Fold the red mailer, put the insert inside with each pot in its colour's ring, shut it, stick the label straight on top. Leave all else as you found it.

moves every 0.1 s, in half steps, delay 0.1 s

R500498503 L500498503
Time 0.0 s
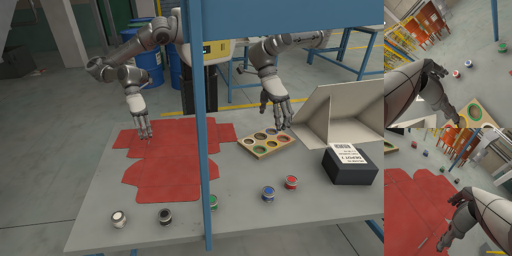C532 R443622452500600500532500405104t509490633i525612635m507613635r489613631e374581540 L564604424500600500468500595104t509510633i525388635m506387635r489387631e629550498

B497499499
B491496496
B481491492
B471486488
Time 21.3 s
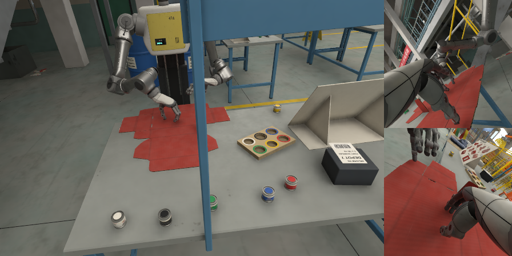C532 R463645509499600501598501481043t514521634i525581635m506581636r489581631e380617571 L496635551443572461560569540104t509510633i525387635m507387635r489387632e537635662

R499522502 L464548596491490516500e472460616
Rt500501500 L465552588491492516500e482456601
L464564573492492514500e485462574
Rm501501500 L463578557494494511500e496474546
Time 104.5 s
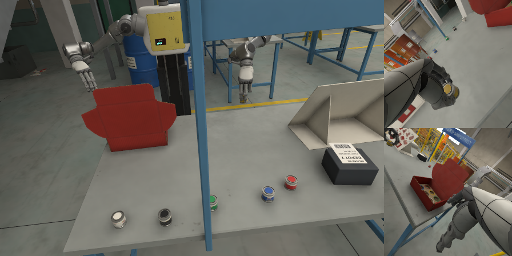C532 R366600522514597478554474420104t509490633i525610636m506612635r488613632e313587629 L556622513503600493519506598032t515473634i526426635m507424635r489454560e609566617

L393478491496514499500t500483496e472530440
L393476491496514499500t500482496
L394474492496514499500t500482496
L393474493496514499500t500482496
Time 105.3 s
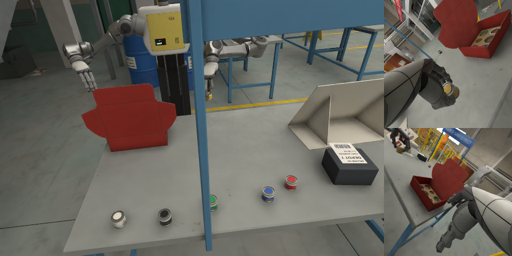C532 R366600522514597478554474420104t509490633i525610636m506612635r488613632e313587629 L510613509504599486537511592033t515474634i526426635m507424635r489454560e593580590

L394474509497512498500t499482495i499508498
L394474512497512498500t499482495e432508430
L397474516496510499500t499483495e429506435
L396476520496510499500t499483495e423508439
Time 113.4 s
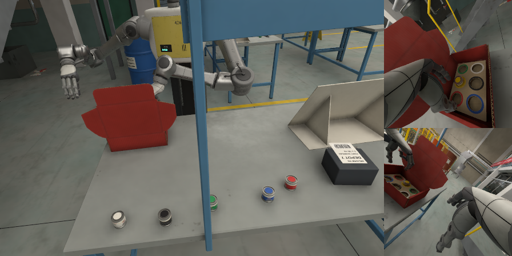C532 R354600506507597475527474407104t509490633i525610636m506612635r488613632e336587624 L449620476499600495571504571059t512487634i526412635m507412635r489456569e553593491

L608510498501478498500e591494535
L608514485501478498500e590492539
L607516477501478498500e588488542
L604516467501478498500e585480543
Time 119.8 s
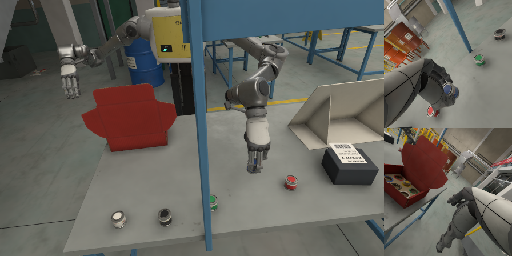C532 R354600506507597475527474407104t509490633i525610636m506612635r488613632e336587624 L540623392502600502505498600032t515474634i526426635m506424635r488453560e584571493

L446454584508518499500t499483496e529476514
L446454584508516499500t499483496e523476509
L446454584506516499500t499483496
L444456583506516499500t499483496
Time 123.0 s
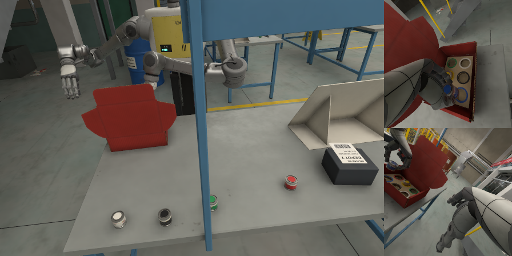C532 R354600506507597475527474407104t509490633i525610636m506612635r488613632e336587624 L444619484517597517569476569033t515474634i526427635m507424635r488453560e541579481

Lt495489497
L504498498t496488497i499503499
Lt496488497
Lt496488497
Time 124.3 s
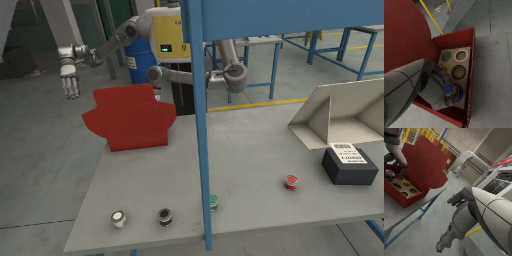C532 R354600506507597475527474407104t509490633i525610636m506612635r488613632e336587624 L445636484517597517568475569033t515474634i526427635m507424636r488453560e543586485

L500506497491498508500t496483496
L506508505483500517500t495489498i499503499m500507498
L513512509481500519500t495488498i499504499
L512514511483500517500t496486497i499505499m500508498
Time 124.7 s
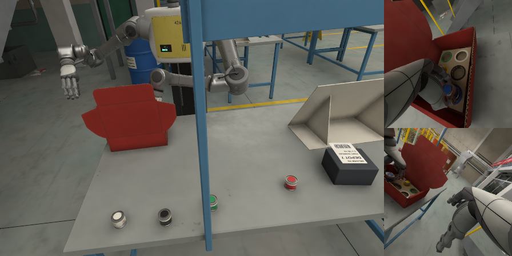C532 R354600506507597475527474407104t509490633i525610636m506612635r488613632e336587624 L445638484510599510570486571033t514474634i526427635m507424635r488453560e546590487

L507510508t496487497i499504499
L504504505496500505500t496487497
Lt495488497i499503499m500507497
L502498501500500500500t495488497
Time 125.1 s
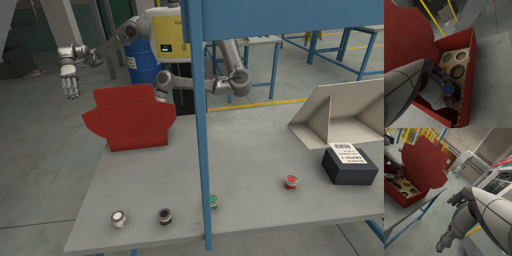C532 R354600506507597475527474407104t509490633i525610636m506612635r488613632e336587624 L446640485503600504570495571033t514474634i526427635m508424636r488453560e550595491

Lt496491498m500505498
Lt499497500i500501500m500502500
L503496502t500501500i500500501m500500501
Li500499500m500499500
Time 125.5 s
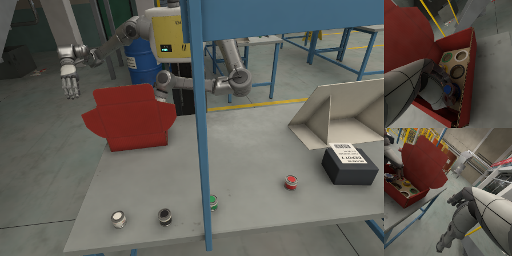C532 R354600506507597475527474407104t509490633i525610636m506612635r488613632e336587624 L446640485504600504570495571034t514475634i526426635m508423636r488453560e550595491

L500488500t500501500
L492454494i500499500m500499500
L490418490t500503500i500497500m500497500
L510408493500496500500t499506500i500493500m500494500r500501503e497450470
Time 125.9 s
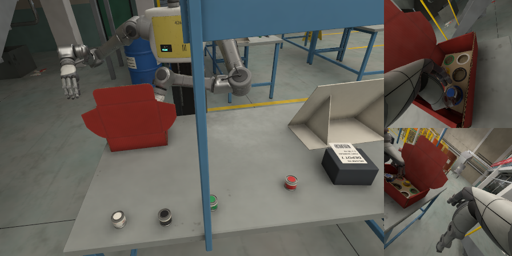C532 R354600506507597475527474407104t509490633i525610636m506612635r488613632e336587624 L444634484503600504570495571037t514477634i526425635m508422636r488453560e549593490

L540420500500490500500t499509500i500490500m500491500r501503507e523454479
L576452499500486500500t499508499i500489500m499492499r501503507
L602480493498484499500r500502507
L611498485498484499500t500503500
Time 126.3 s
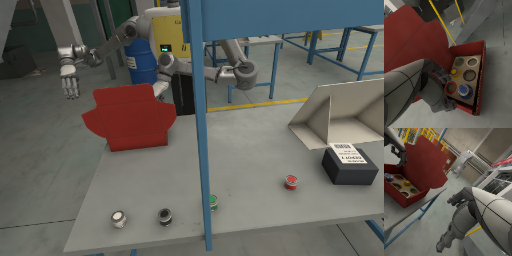C532 R354600506507597475527474407104t509490633i525610636m506612635r488613632e336587624 L455620483503600504565496576056t513485634i526413635m507413635r489456567e555585486

L611506477500484500500m500499500r500500503
L608512468500484500500e606478541
L604512463498484499500e596470541
L602512456498484499500e591468545
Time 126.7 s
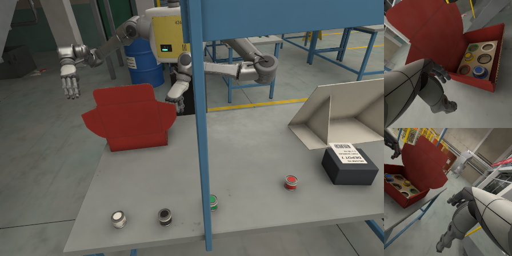C532 R354600506507597475527474407104t509490633i525610636m506612635r488613632e336587624 L477622477502600503555496583060t512488634i526411635m507411635r489456571e577582494

L600512452500484500500e583466546
L598514448500484500500e574464545
L596512444498484499500e564464542
L591510440497484500500e553464539
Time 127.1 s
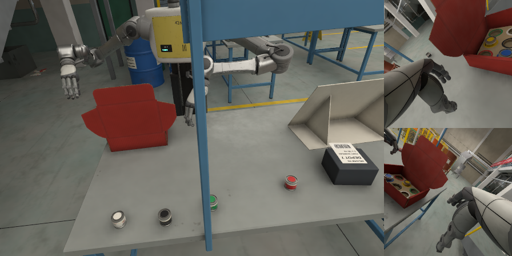C532 R354600506507597475527474407104t509490633i525610636m506612635r488613632e336587624 L498624466502600503545496589060t512488634i526411635m507411635r489456571e595575503

L591512438497484500500
L589510434497484500500
L585510431499484502500
L582510429500484500500
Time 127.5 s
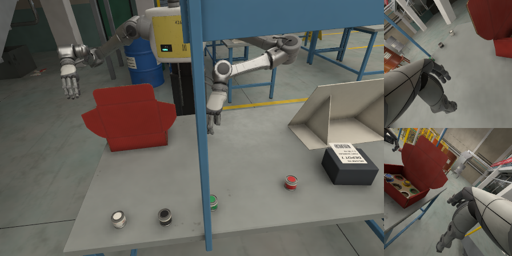C532 R354600506507597475527474407104t509490633i525610636m506612635r488613632e336587624 L517627451501600502534498594060t512488634i526411635m507411635r489456571e605567511

L582508426498484499500
L577506425497484500500
L577506423497484500500e501486496
L574506420496484499500
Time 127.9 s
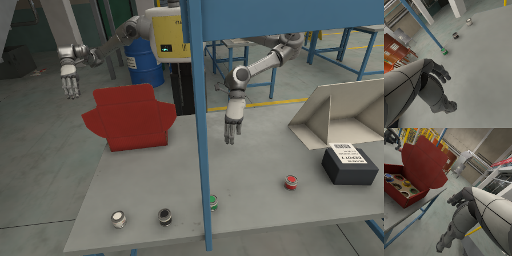C532 R354600506507597475527474407104t509490633i525610636m506612635r488613632e336587624 L534629435500600503523497597060t512488634i526411635m507411635r489456571e609563514

L570504418496484499500
L568506418497484500500
L567504415497484500500
L567504415498484499500
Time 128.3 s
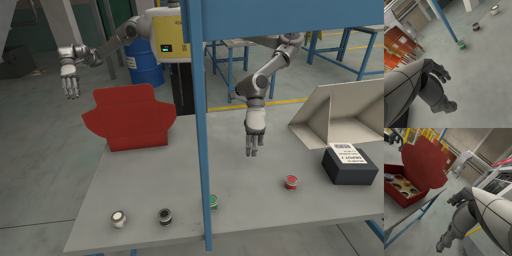C532 R354600506507597475527474407104t509490633i525610636m506612635r488613632e336587624 L549631417500600502512498599060t512488634i526411635m507411635r489456571e607562511

L564502416498484499500
L566502414496484499500
L567500415496484499500
L573500422498484499500e453504456
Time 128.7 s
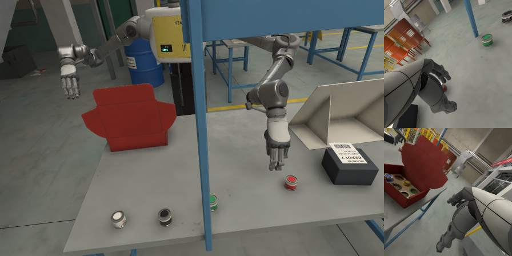C532 R354600506507597475527474407104t509490633i525610636m506612635r488613632e336587624 L563632398499600501501499600060t512488634i526411635m507411635r489456571e601564505

L571502431498484499500e450504456
L545500459497490498500
L514498488
hold
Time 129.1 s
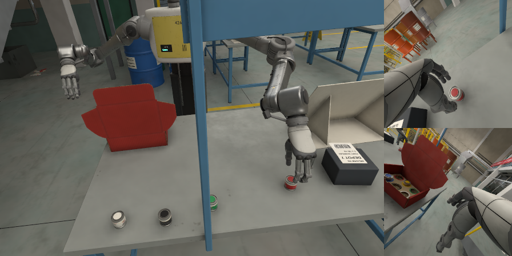C532 R354600505507597475527474407104t509490633i525610636m506612635r488613632e336587624 L575632386499600501492499600060t512488634i526411635m507411635r489456571e592565497

hold
hold
hold
L499500502
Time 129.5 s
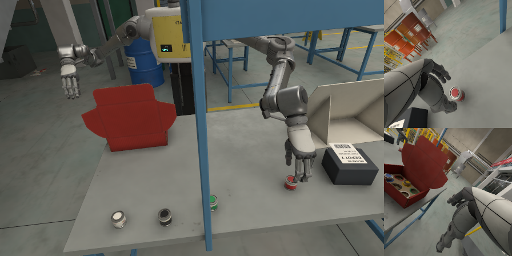C532 R354600506507597475527474407104t509490633i525610636m506612635r488613632e336587624 L575632386500600500492500600060t512488634i526411635m507411635r489456571e592565497

L496500502
hold
hold
L500498503
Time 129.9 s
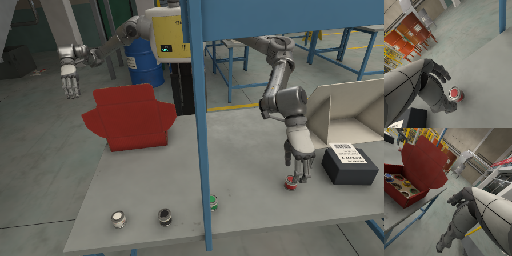C532 R354600506507597475527474407104t509490633i525610636m506612635r488613632e336587624 L574632386500600500492500600060t512488634i526411635m507411635r489456571e592565497

hold
L502506501t500497500i500502500m500502500
L502528497t501494500i500506500m500506500
L502546494t501491500i500509500m500509500
L501546496t502490500i500511500m500510500
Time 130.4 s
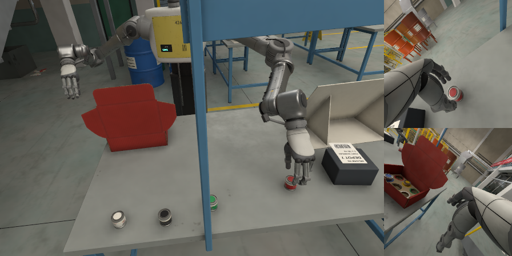C532 R354600506507597475527474407104t509490633i525610636m506612635r488613632e336587624 L575636386500600500492500600052t513484634i526415635m507415635r489456571e591567497

L500532500t502490500i500511500m500510500
L500514503t500500499i500499500m500500501
Lt500495499i500502500m500502500r500500499
Lt501488497i499505499m500505498r500500497
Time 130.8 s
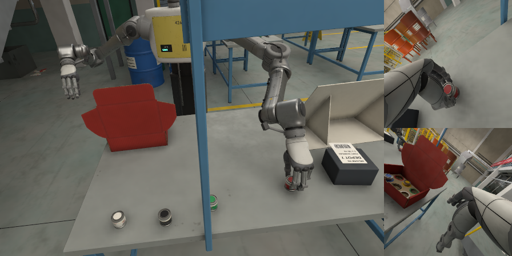C532 R354600506507597475527474407104t509490633i525610636m506612635r488613632e336587624 L575642385500600500492500600038t514477634i526423635m507422636r489456571e588571496

Lt501481496i499510498m500510497
Lt501484496r500500497
Lt501483496i499509498m500510497r500500497
Lt501483496r500500497
Lt501483496r500499497
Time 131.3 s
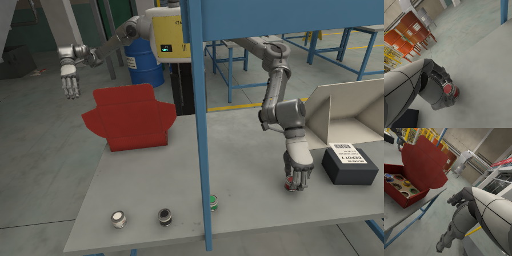C532 R354600506507597475527474407104t509490633i525610636m506612635r488613632e336587624 L575643385500600500492500600033t515474633i526425635m507424635r489456567e588571496

Lt501483496r500499497
Lt501483496r500499497
L502496504t501483496r500499497
Lt501483496
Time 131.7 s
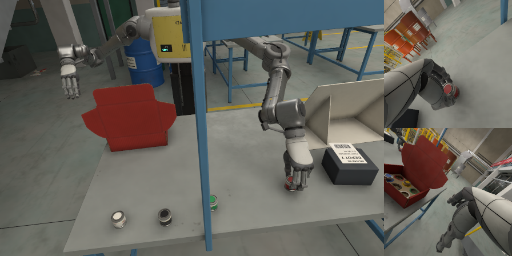C532 R354600506507597475527474407104t509490633i525610636m506612635r488613632e336587624 L575643385500600500492500600033t515474634i526426635m507424635r489455563e588571496

Lt501483496r500499499
Lt501483496r500499499
Lt501483496m499508497
L500496503t501483496m499508498
L498464503500504500500t501483496
L492420507498510499500t501483496
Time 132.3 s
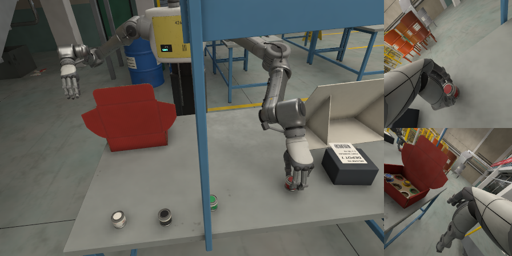C532 R354600506507597475527474407104t509490633i525610636m506612635r488613632e336587624 L575642385500600500492500600033t515474634i526426635m507424635r489454560e588571496

L477398521497518498500t501483496e541442512
L457404535497528498500t501483496
L439420549498532496500t501483496
L428434557498532496500t500483496
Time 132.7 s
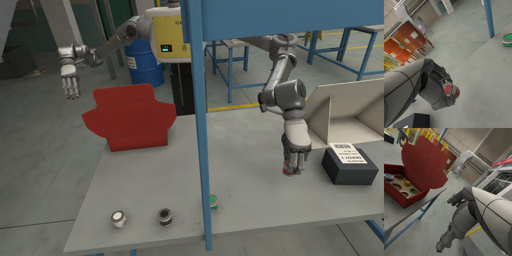C532 R354600506507597475527474407104t509490633i525610636m506612635r488613632e336587624 L570625389502600498504502600033t515474634i526425635m506424635r489454560e597560499

L422448562500530497500t500483496
L420454565500530497500t500483496
L419456567498528499500t500483496
L417454568498528499500t500483496
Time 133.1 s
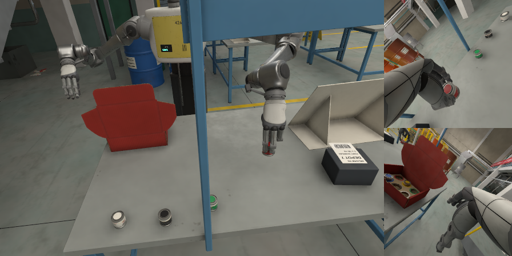C532 R354600506507597475527474407104t509490633i525610636m506612635r488613632e336587624 L554613401505600495526504596033t515474634i526425635m506424635r489454560e603554505

L416456567498528499500t500483496e506472502
L417454566500526497500t500483496
L417454566500524497500t500483496
L418452564498524499500t500483496
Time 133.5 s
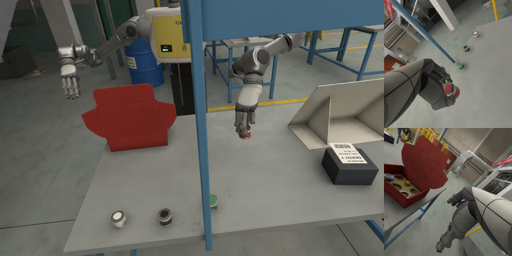C532 R354600506507597475527474407104t509490633i525610636m506612635r488613632e336587624 L537604415506599492544505589033t515474634i526425635m506424635r489454560e606548507

L418452564498522499500t500483496
L418450564500520497500t500483496
L417448563500520497500t500483496
L416448560498520499500t500483496
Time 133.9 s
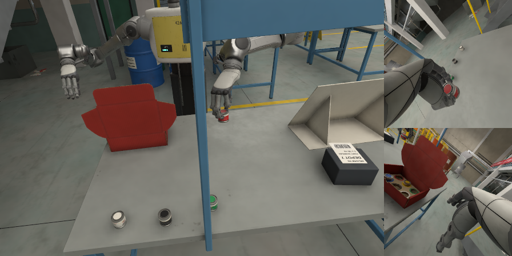C532 R354600506507597475527474407104t509490633i525610636m506612635r488613632e336587624 L520594428506599489558506581033t515474634i526425635m506424635r489454560e605545505

L417448558498518499500t500483496
L417446558498516499500t500483496
L417446558500516497500t500483496e456482458
L417446556500516497500t499483496e450480453
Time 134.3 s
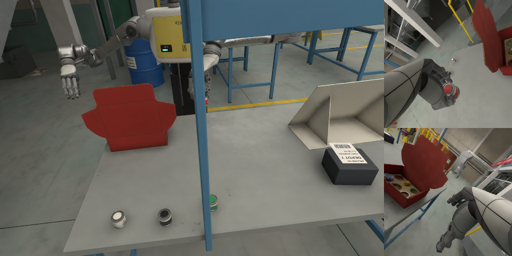C532 R354600506507597475527474407104t509490633i525610636m506612635r488613632e336587624 L502583440506599486568506573033t515474634i526425635m506424635r489454560e599543499

L417448556497514498500t499483496e446482452
L415450554497512498500t499483496
L414452553498512499500t499483495
L411458554498510499500t499483495
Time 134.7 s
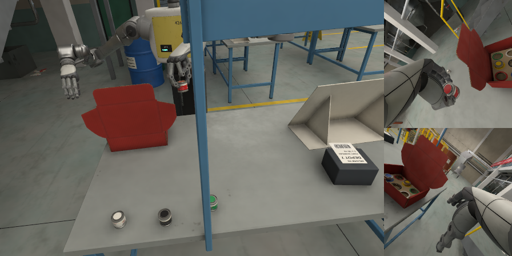C532 R354600506507597475527474407104t509490633i525610636m506612635r488613632e336587624 L484573451507598483575506566033t515474634i526425635m506424635r489454560e587539489

L409472552498508499500t499483495
L405490552498508499500t499483496
L411518546498508499500t499483496
L422548539498506499500t499483496
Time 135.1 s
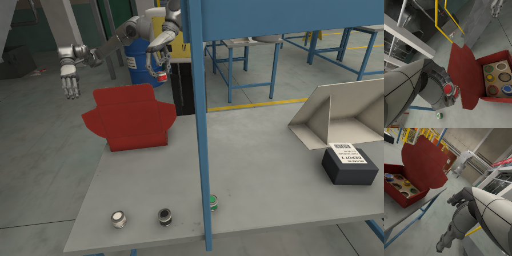C532 R354600506507597475527474407104t509490633i525610636m506612635r488613632e336587624 L464567462507598482580505560032t515473633i526425635m506424635r489454560e568538479

L440576531498504499500t499483496e434548481
L457594521498504499500t499483496
L473602513t499483496
L483608510497502500500t499483496
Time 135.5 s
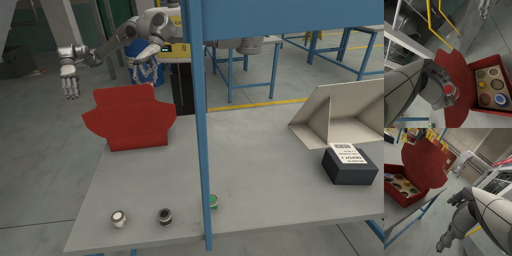C532 R354600506507597475527474407104t509490633i525610636m506612635r488613632e336587624 L450582468509598480582504558033t515474634i526425635m506424635r489454560e554547475

L490610507497500498500t499483496
L495608506t499483496
L496606505t499483495e497570518
L498600503497500500500t498483495e499564519
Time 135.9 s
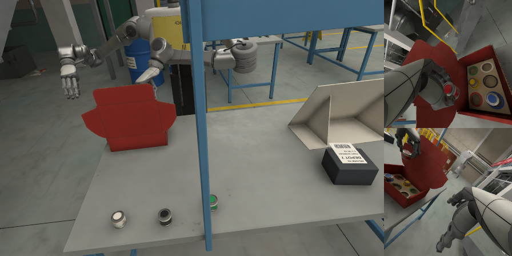C532 R354600506507597475527474407104t509490633i525610636m506612635r488613632e336587624 L447605470510597479582504557033t515474634i526425635m506424635r489454560e550564477

L500568503t498483495
L503528502t498483496
Lt498483496
Lt498483496
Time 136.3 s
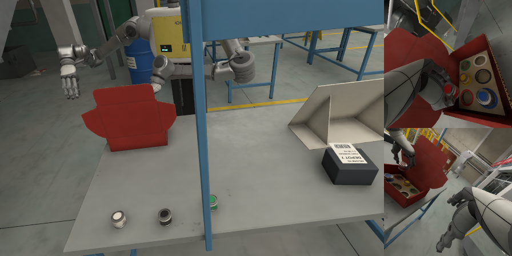C532 R354600506507597475527474407104t509490633i525610636m506612635r488613632e336587624 L446620470510597478582504557032t515473633i526425635m506424635r489454560e550573480

L502498501t498483496
Lt498483496
Lt498483495m501508497
L504498501t498483495
Lt498483495
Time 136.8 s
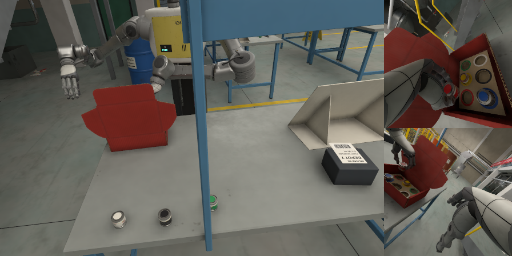C532 R354600506507597475527474407104t509490633i525610636m506612635r488613632e336587624 L446620470510597478582504557033t515474633i526425635m507424635r489454560e550573480

Lt498483496
L502498501t498483496
Lt498483496m499508498
L503510500t498483496
L502544497t498483496
